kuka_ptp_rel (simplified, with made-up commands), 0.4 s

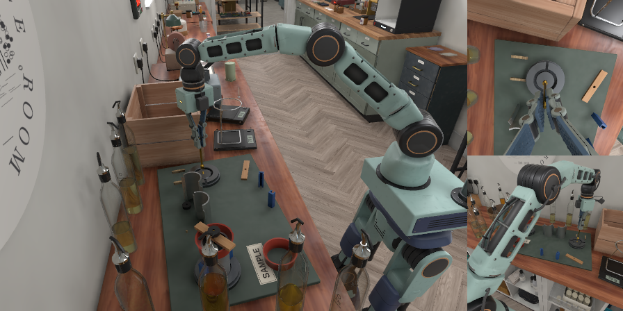R joints 19 44 2 56 -1 80 -136, 624 -196 158, 0 0 -100, -88 -47 0, 5. Torso joints 444. Base. Camera 629 699 691, -10 -83 -56, -99 15 -3

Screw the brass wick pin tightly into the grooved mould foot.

PTP_REL {A1 0.43, A2 0.05, A3 0.87, A4 0.27, A5 -0.64, A6 -0.30, A7 -3.77}
GRIP(0.1)
